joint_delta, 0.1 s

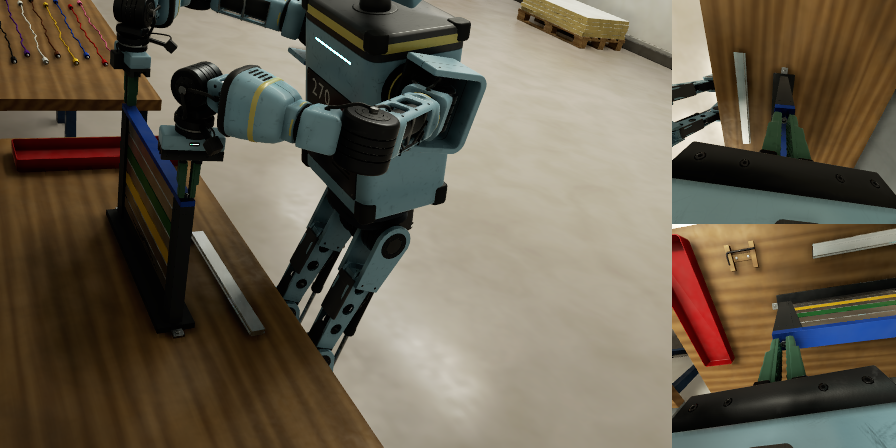R joints 108 40 -95 93 -85 89 -133, 498 -213 323, -1 0 -100, -9 100 0, 8. L joints 106 41 -93 93 93 -90 135, 498 220 321, 0 0 -100, 99 -13 0, 9. Torso joints 504. Base. Camera 889 1297 946, -49 -72 -49, -87 46 20

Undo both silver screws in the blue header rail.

R496502508502495506227492 L502499501500499498781491 T499 B500500500
